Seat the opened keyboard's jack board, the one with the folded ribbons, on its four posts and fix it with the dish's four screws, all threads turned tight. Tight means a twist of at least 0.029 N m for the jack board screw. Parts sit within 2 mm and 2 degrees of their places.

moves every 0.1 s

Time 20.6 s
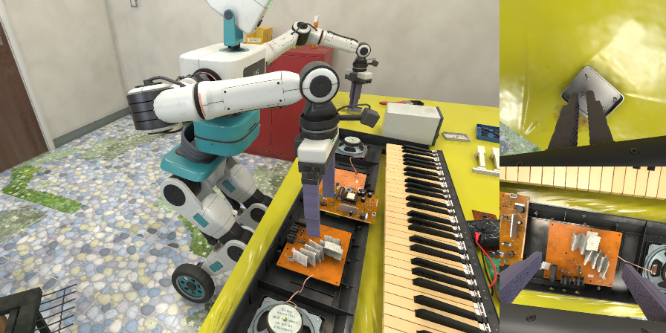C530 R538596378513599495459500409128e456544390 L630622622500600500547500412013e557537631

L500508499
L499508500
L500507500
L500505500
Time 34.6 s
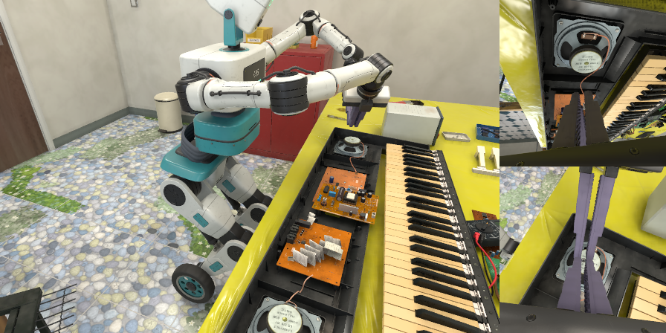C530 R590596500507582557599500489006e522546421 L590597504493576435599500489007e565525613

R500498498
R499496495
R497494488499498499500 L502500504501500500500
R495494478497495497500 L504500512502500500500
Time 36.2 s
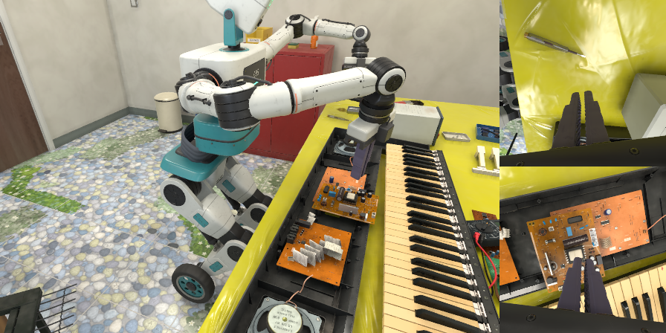C530 R569600417502599517570487571006e495545398 L615599578497596471599500489007e552530633

R484506437489480499500e483499493 L521501560511500498500
R484506439489481499500e486499494 L521501560511500499500
R486509447491483500500e488502495 L521501559511500499500
R489512457493486500500 L521502559511500499500
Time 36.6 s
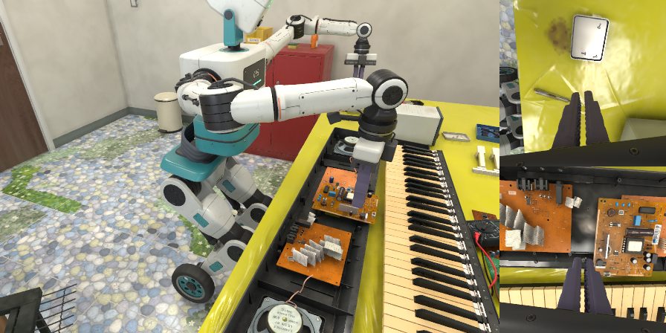C530 R563603395501600505550496587006e488545395 L623599600498599484599500489007e552531633

R493519474495491501500 L521502559511500499500
R497524490 L520503556510500499500
R500521499 L516508543508500498500
R501514500 L510513527506500499500
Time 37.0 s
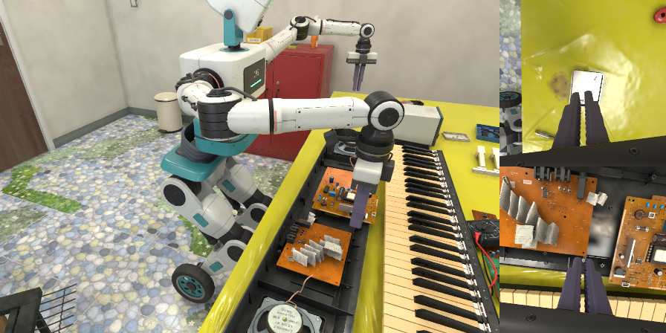C530 R561612388500600500543500590006e487549394 L630601623499600497599500489007e556532630

R500507500 L505513513504500499500
L503511504
L500506501
L500502500
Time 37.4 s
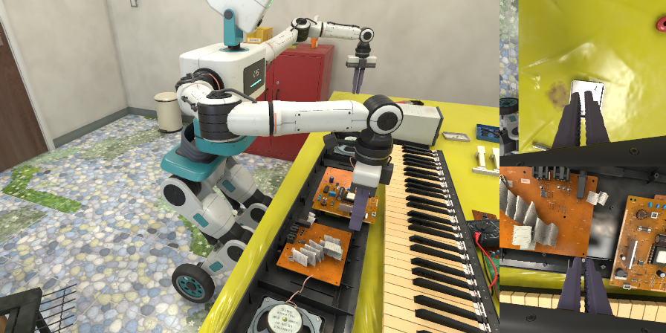C530 R561613388500600500543500590006e486550394 L632606627500600500599500489007e557533630

hold
hold
R500502500 L500500500500500500493
R500505500
R499508500
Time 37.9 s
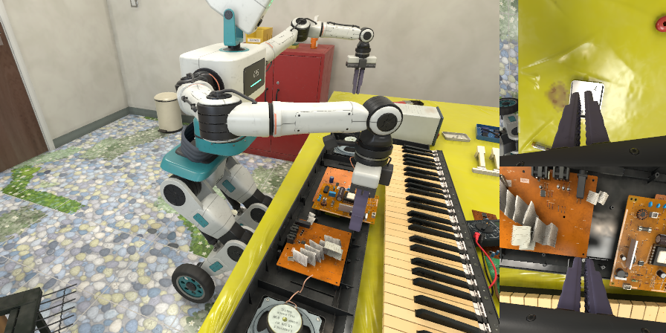C530 R561614388500600500543500590006e486550394 L632606627500600500599500489007e557533630

R499509500499500499500
R499508500
R500507500
R500506500
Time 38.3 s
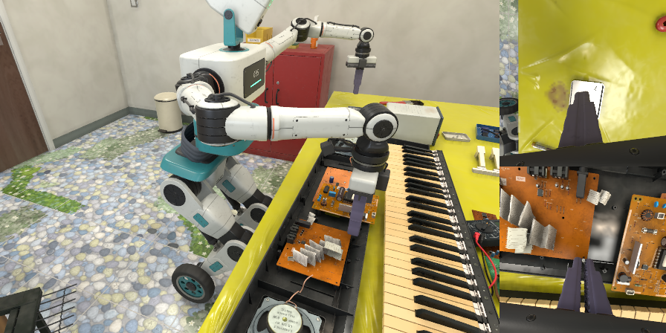C530 R561617388501600499543500590006e485551393 L632606627500600500599500489000e557533630

R500504500
R500503500
hold
R500501500
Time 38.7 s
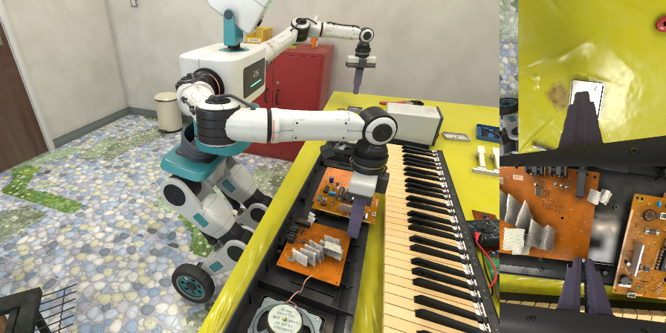C530 R561619388501600499543500590006e485552393 L632606627500600500599500489000e557533630

hold
hold
R499501499500522500500
R498501497501544500500
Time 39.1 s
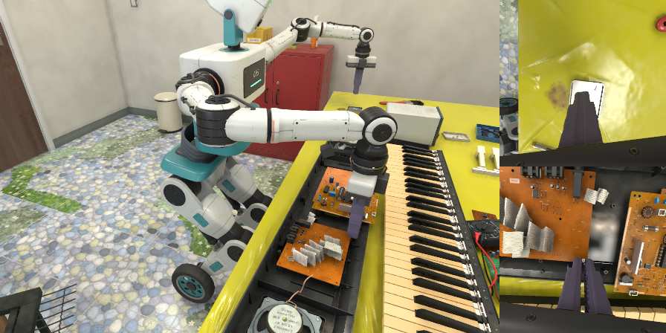C530 R561619388501600499555500584006e485552393 L632606627500600500599500489000e557533630

R498501497501551500500
R497501498500552500500e499495500
R497500499500552500500
R497500499500552500500
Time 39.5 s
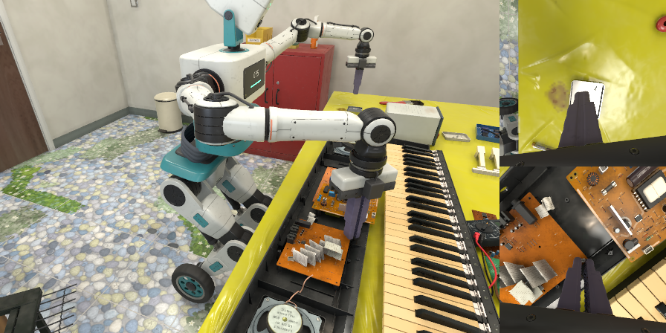C530 R559619387500600500598500520006e484551393 L631606627500600500599500489000e556533630

R497500500500552500500
R497500501500552499500
R497500502500552499500
R497500502500552500500
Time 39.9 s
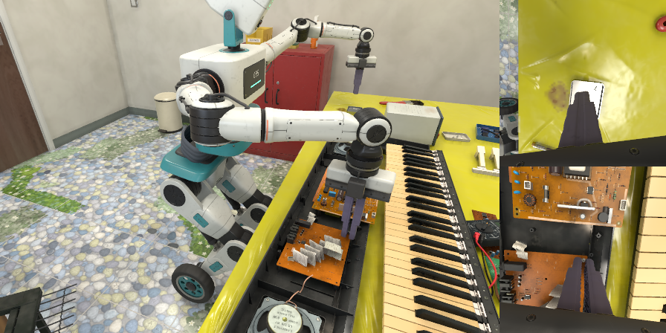C530 R558619387500600499583499444006e482551392 L632606627500600500599500489000e557533630

R498500503501552500500
R499500504501552499500e496497499
R499500504500552499500e499494500
R500500504500552500500
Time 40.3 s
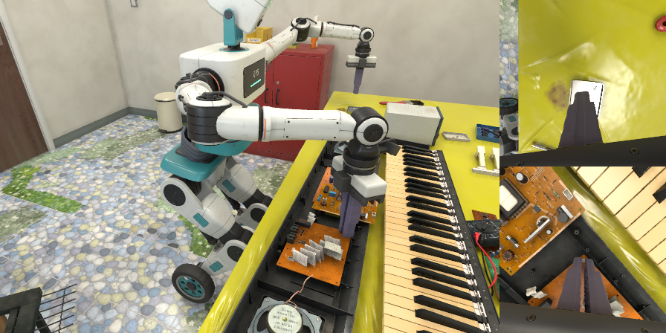C530 R557619388501600500518500402006e481550392 L632606626500600500599500489000e557533630

R501500504500552500500
R502500504501552500500
R502500504501552499500
R503500503500552500500
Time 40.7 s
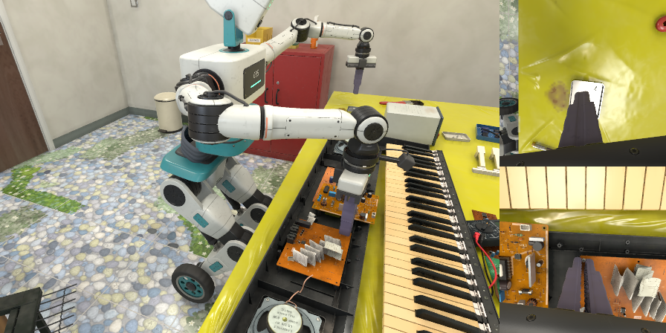C530 R557619390500600500451500413006e482550392 L632606627500600500599500489000e557533630

R504500503500552500500
R504500502500552500500e502497501
R504500501500552499500e503495501
R505500501500552499500e504495502
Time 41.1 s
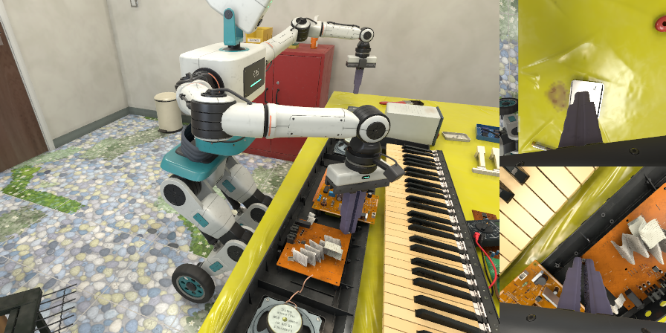C530 R558619391500600500403500475006e483549393 L632605626500600500599500489000e557533630

R505500500500552499500
R504500499501552500500
R504500498501552500500
R504500498500552500500
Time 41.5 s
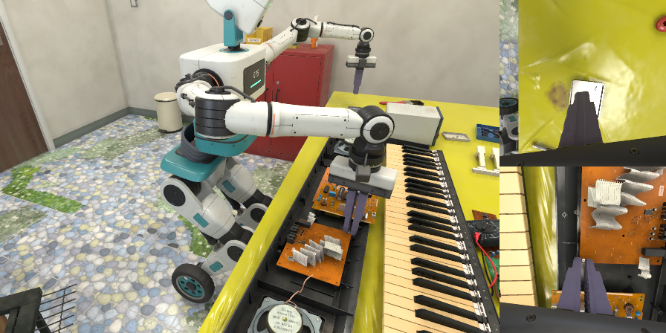C530 R560620391500600500414500552006e485548393 L632606627500600500599500489000e556533630

R503500497500552499500
R502500497500548499500
R502500498500529500500
R501500499500510500500
